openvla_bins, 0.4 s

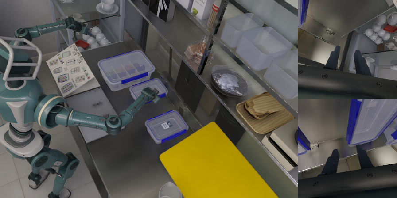R 46 -17 1812, 26 6 96, -69 -69 23, 42. L -440 -473 1970, 33 10 94, -85 -39 35, 34. Base. Camera 1508, 11 -64 -76

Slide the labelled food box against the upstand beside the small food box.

128 128 128 128 128 128 97 128 128 128 128 128 128 79 115 121 91
